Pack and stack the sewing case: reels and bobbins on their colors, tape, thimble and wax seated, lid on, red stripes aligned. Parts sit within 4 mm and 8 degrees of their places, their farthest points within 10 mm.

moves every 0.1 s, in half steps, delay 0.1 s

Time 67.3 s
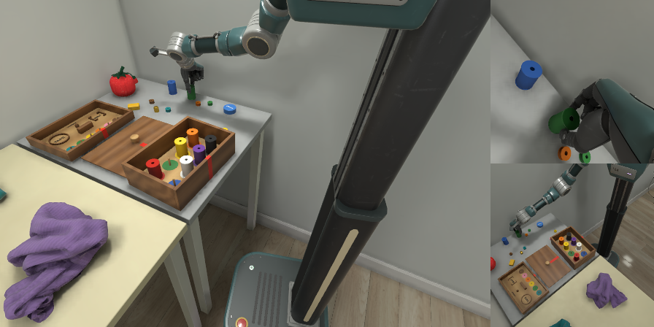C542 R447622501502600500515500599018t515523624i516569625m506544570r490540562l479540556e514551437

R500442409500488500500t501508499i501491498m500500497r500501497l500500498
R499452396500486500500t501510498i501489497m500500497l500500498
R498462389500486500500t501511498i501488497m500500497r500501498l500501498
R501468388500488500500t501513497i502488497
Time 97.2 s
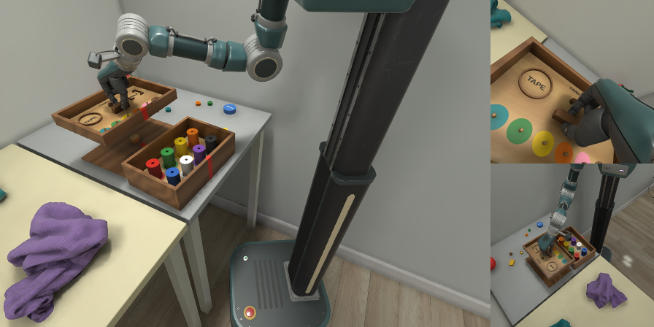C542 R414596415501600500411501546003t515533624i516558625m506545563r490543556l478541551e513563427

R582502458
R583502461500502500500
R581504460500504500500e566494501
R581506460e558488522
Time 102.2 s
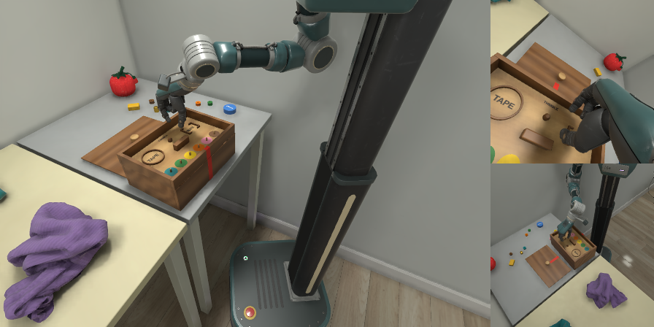C542 R451602408500600499416501554018t514524624i515570625m506544573r490541563l478540557e547558432

R449498598501512498500r500500502
R452504597501512498500l500500501
R450508596502512501500r500499501
R452512597502512501500e461492536
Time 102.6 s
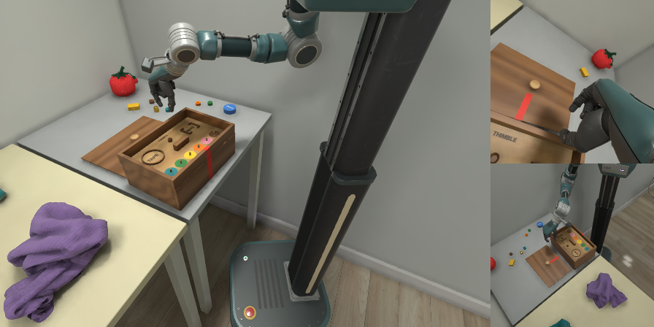C542 R440602429502600499421502561019t514523624i515570625m506544574r490541565l479540559e539557439

R452514597502512501500e460492535
R452516597502512501500e457492530
R450520596502512501500e455492525
R452522597502512501500e452492523
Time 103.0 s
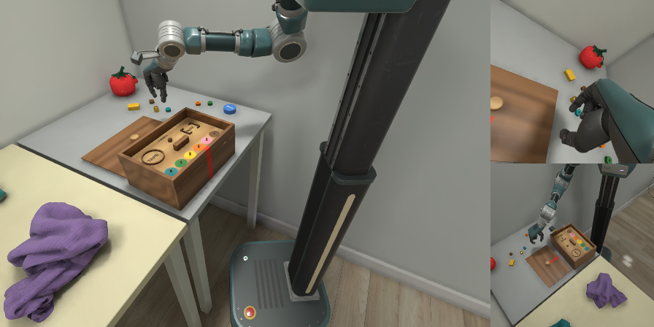C542 R429606449501600499426501568019t514523624i515570625m506544574r490540566l478540559e531556446

R452526595500512500500e449492520
R453528593500512500500e446490517
R454530591502512501500e440488514
R456534592502512501500
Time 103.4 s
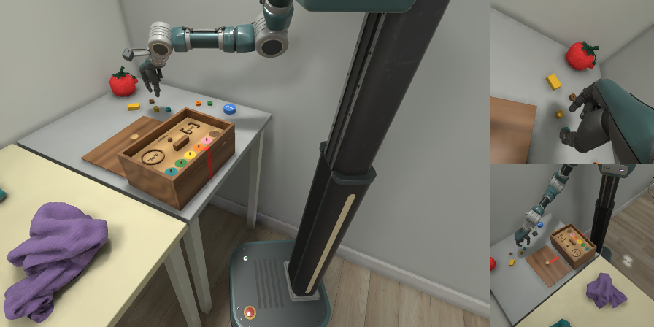C542 R419612469502600499432502574019t514523624i515570625m506544574r490540566l478540559e520554450

R457540588502512501500
R459548585502512501500
R463554574502510501500
R475552550
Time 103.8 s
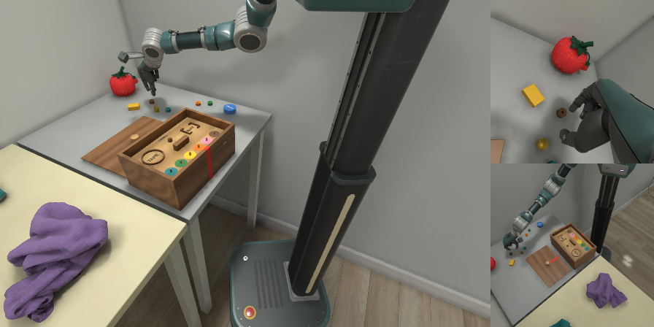C542 R409621488502600499439502579019t514523624i515570625m506544574r490540566l478540559e505552451

R488546525502504501500
R497528507
hold
hold
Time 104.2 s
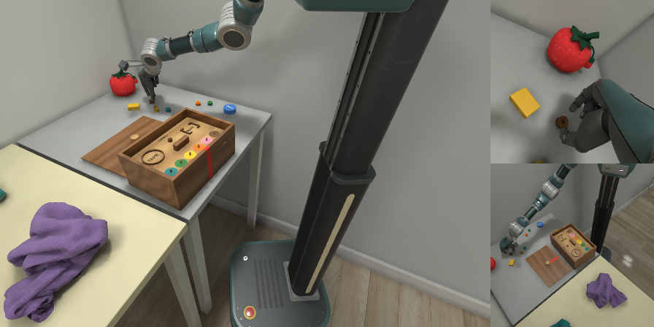C542 R406629493502600500441502581019t514523624i515570625m506544574r490540566l478540559e495549449

hold
hold
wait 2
R503496497
hold
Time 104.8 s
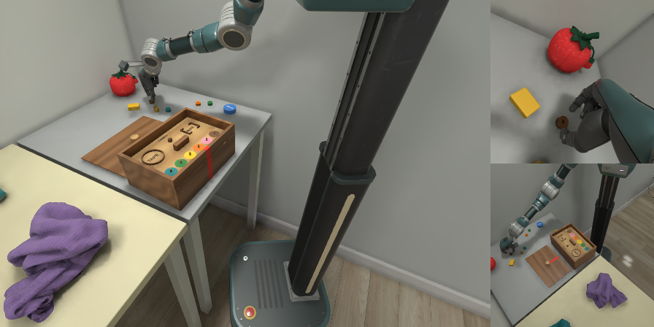C542 R406629493502600500441501580019t514523624i515570625m506544574r490540566l478540559e495550449

hold
hold
R503508499
R503518499t501503500i500498500
R503522497499498502500t501505500i500496500
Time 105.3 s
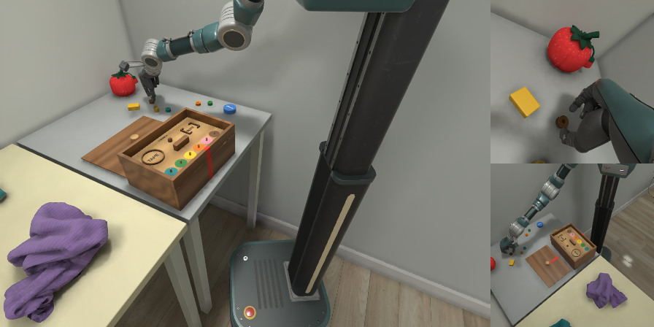C542 R407630493502600500441501580019t514523624i515570625m506544574r490540566l478540559e494550449

R503518497
R504512500t500504500i500496500
R503506499t500504500i500496500
R501502498t500504500i500496500
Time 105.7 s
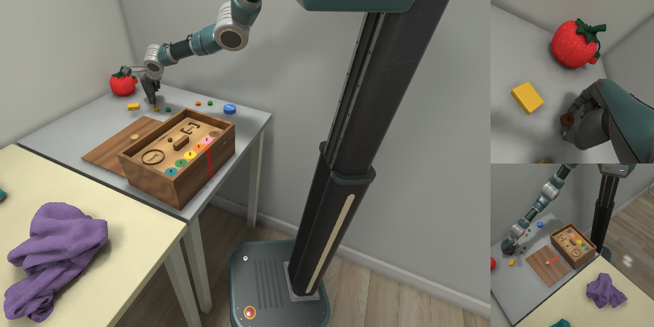C542 R407634493501600499440501580011t515529624i515566625m506544574r490540566l478540559e493549448

Rt500504500i500496500
R503500497t500500499i500499500
Rt500504499i501495499m500500499r500500499
R503498497t501508497i502491497m500500497r500500497l500500498
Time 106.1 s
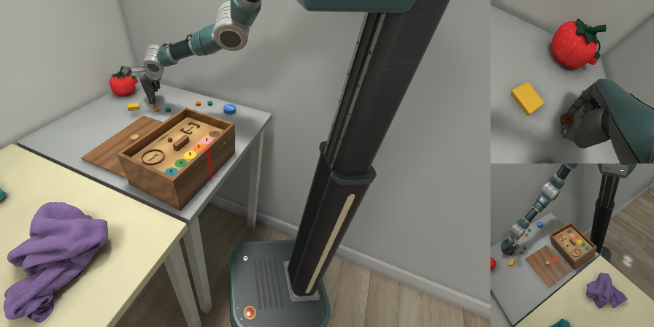C542 R407634493501600500440501580009t515530624i515565626m506544574r490540566l478540559e492549447

R504482495t501511497i502489496l501500497
R507462492i501490497m500500497r500500497
R522440477500502500500t500507499i500494499m500500497r500500497l501501498
R542432457500504500500t500504500i500497500m500500497r500500497l500500498
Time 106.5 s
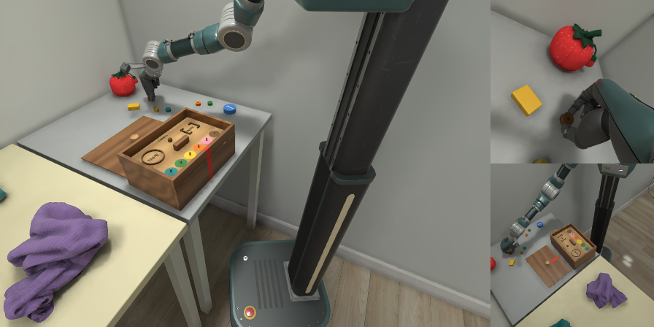C542 R407629493501600500440501580007t515532624i515563625m507544571r490540562l479540556e495550448

R556432437t500504499i501496499m500500497l500500498
R565440425500504500500t500506498i501494498m500500497r500501498l500500498e587514503
R570448418t501507498i501493498m500500497l500501498
R570454418501504498500t501508498i501492498m500500497r499501498
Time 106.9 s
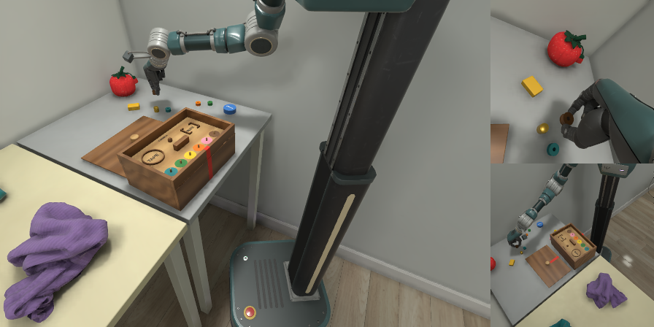C542 R419616480501600500442500582007t515531624i515563625m507544567r491540559l479540554e513554450

R571460417500504500500t501509498i501491498m500500497r499501498l500501498
R572464415498506499500t501510497i501490497
R573468416m500501498r500501498
R573470416499504497500t501511497i502489497r500501499
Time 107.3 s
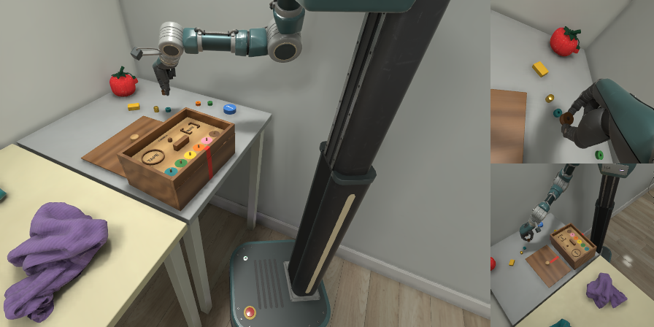C542 R433608463500600500445500584007t515532624i515563625m507544564r490541557l478541552e529556446

R576474414501504498500e565502468
R575476412500506500500e563500467
R575480412
R575484412498504499500
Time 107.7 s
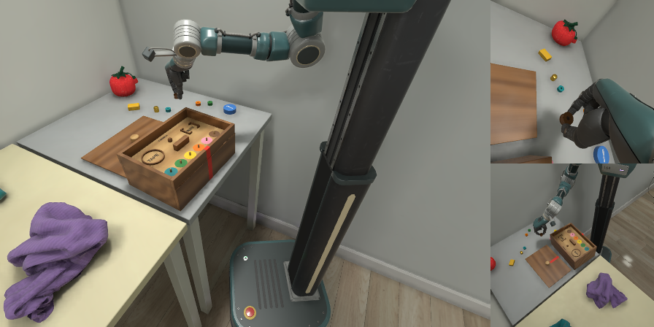C542 R448602446500600500448500585007t515532624i516563625m507545563r490542557l478541551e542557439

R574488414501504498500
R574492414501506498500e560490453
R573496411500506500500e554482474
R573504411e548480489
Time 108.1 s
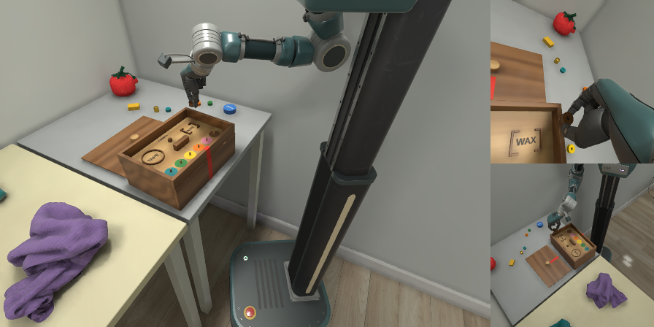C542 R464600428501600500451500587007t515532624i516563625m507545563r490542557l478541551e555556429

R571516417498504499500e539480501
R563528424498504499500e528484501
R544540447e518490499
R523544470t501507498i501493498r500501499e509496495
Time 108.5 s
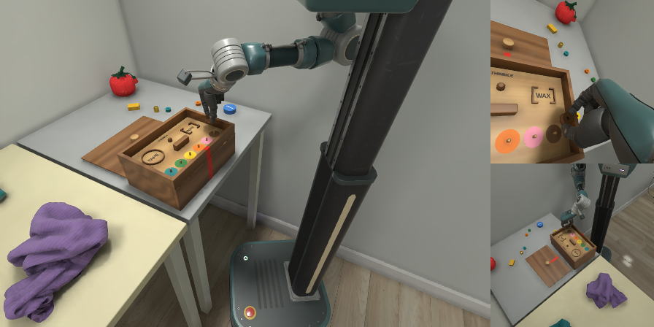C542 R478603412500600500453500588007t515532624i516563625m507545563r490542557l478541551e564552428

R506530490t501504499i500496499m500500501r500501500
R502512496m500499502r500500501l500500501
Rm500499503r500499502l500500502
Rr500499502
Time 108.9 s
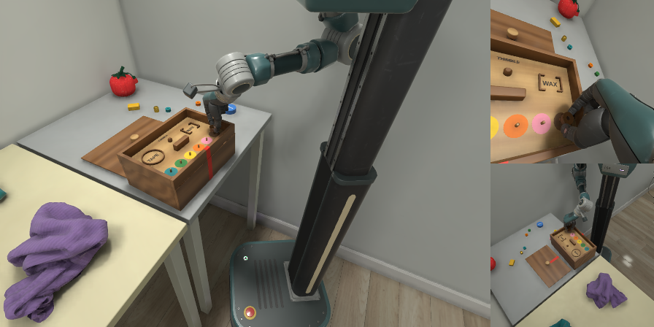C542 R480608410500600500453500588007t516532624i515563625m507544564r490542557l478541552e565551427

hold
hold
R498500499
R496502498
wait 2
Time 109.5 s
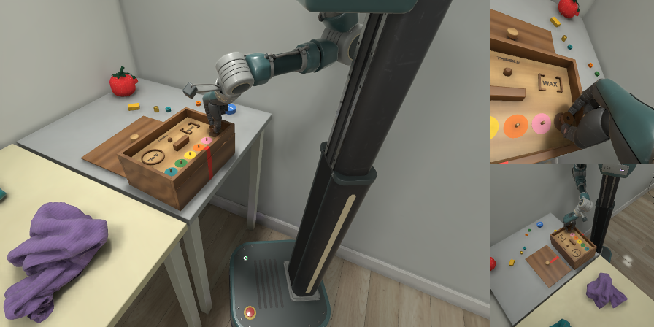C542 R480609410500600499453501588007t516532624i515563625m507544566r490542559l478541553e565551427

hold
R500500500
R502500501
R503502499
R503508499
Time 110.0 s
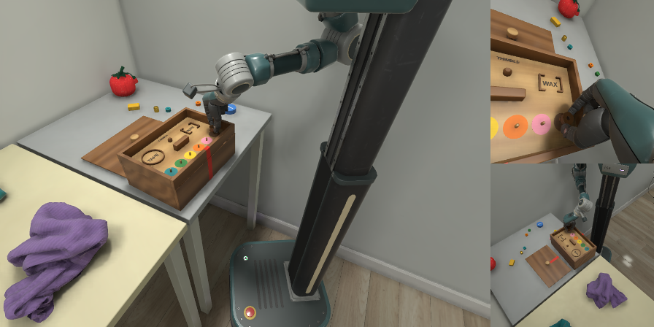C542 R480609411500600499453501588007t516532624i515563625m507544566r490542559l478541553e565551427

R501512498
R501512498
R499510497
R501508498
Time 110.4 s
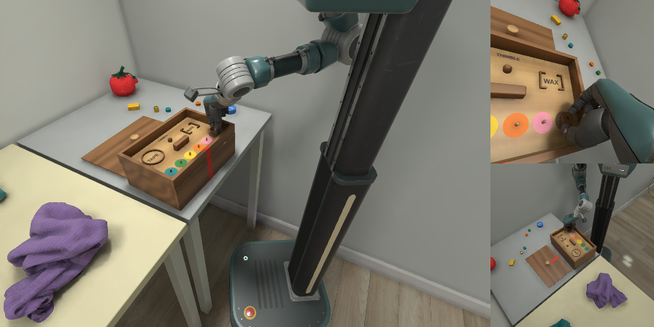C542 R480611411500600499453501588007t516532624i515563625m507544566r490542559l478541553e565551427

hold
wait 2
R499500497t500503499i501497499
R499502497t500501500i500499500
Rt500499500i500501500
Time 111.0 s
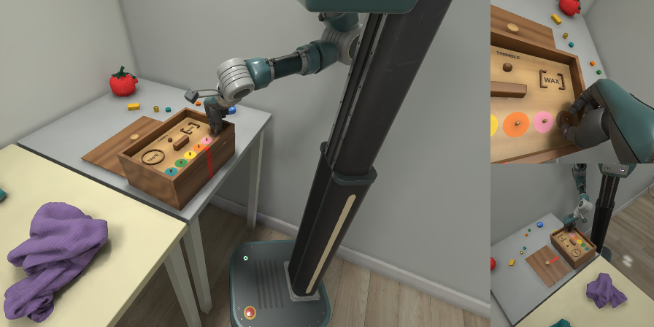C542 R480612411500600499453501588007t516531624i515563625m507544566r490542559l478541553e565551427

Rt500498500i500502500
Rt500498500i500502500
Rt500497500i500503500
Rt500496500i500504500m500500502r500500502l500500501
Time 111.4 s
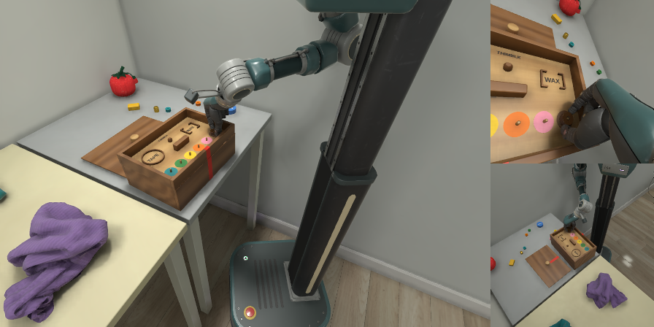C542 R480612411500600499453501588010t515529624i515565625m507544566r490542559l478541553e565551427

R498498499t500496500m500499505r500499504l501499504
R498490499r500499505l500499503
R501478498m499500505r500499505
R501462498m499500502r500499503l500500502
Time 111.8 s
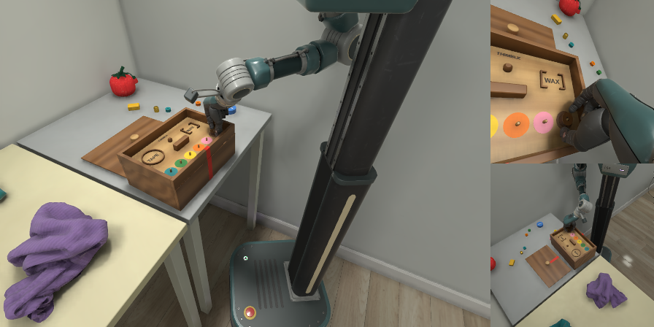C542 R480611411500600499453501588016t515525624i515569626m507543570r490541562l478540556e565551427

R501452498m500500502r500500502e502496505
R499454497m500500502e500498506
R499464497
R499478497l500499501
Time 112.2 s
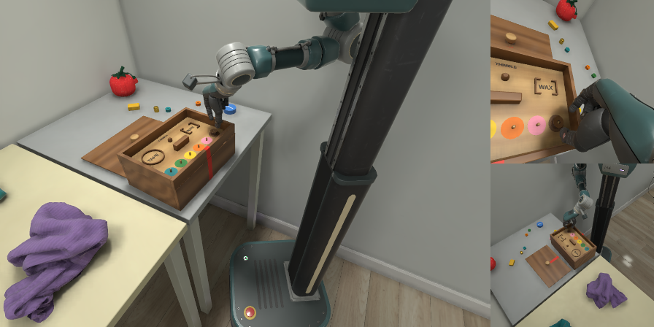C542 R480603411500600499453501588016t515525624i515570626m506543573r490540566l478540558e566551428

hold
hold
Rl501500501
B500501500
B501510500
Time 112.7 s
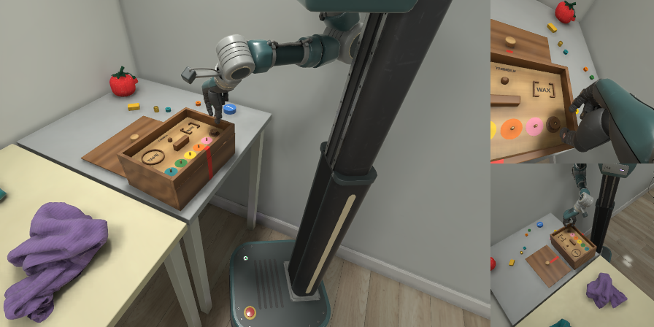C542 R480600411500600499453501588016t515525624i515570626m506543574r490540566l478539559e566551427

B503524500
B505538501
B506544501
B505540501
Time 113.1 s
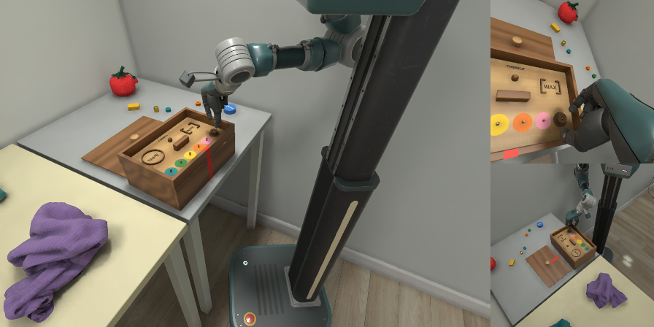C542 R480600403500600499453501588017t515525624i515570626m506543574r490540566l479540560e565551419

B503527500
R500502511
hold
hold
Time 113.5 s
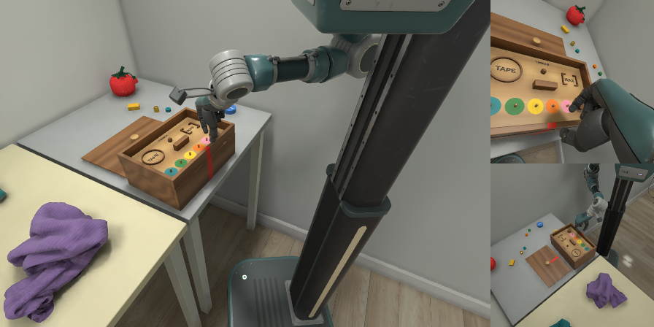C542 R479600388501600500453500588017t515525624i515570626m506543574r490540566l479540560e564551407

hold
hold
hold
hold
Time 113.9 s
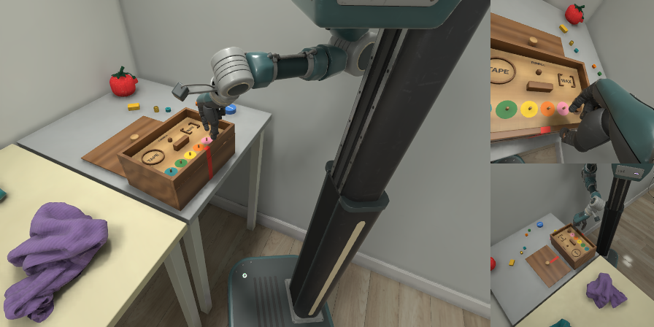C542 R479600392500600499453501588017t515525624i515570626m506543574r490540566l479540560e565551408

hold
hold
hold
R502488512500502500500t500498500i500501500
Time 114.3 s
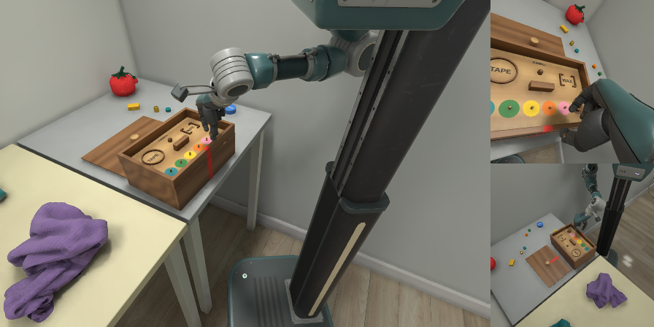C542 R479600391500600499453501588017t515525624i515570626m506543574r490540566l479540560e565551408

R503478529500506500500
R508478559500514500500
R511488584500518500500e517478533
R514500599501520498500e518474540
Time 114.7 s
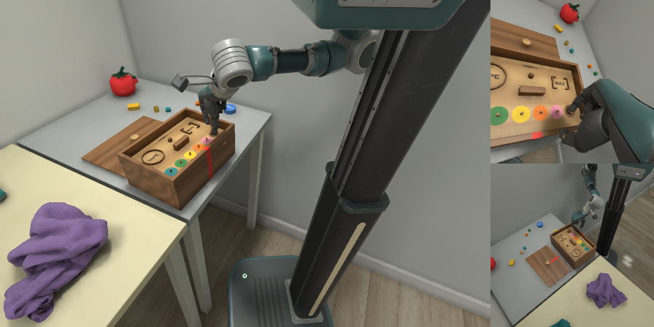C542 R479597397500600499457501590019t515523624i516571626m506543574r490540566l479540560e566549410

R514510603501520498500e515474537
R515518601502522501500e514474529
R513522600502522501500e511478526
R512530598502522501500e506484522
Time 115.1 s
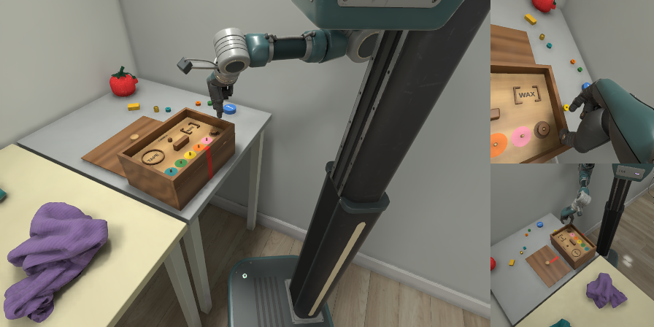C542 R482598419501600499471501596019t515523624i516571626m506543574r490540566l479540560e570544417

R513538594501520498500e501490518
R512554583501518498500e495498511
R508570564502514501500e488508504
R503586534502508501500e483518495
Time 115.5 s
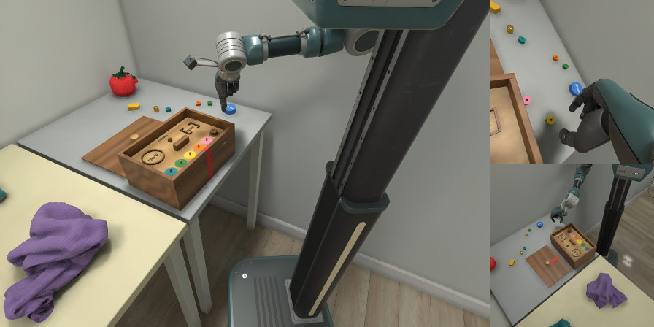C542 R485607438501600499485501599019t515523624i516571626m506543574r490540566l479540560e570542421

R501590509e479522487
R499578497
R500560496
R499532497
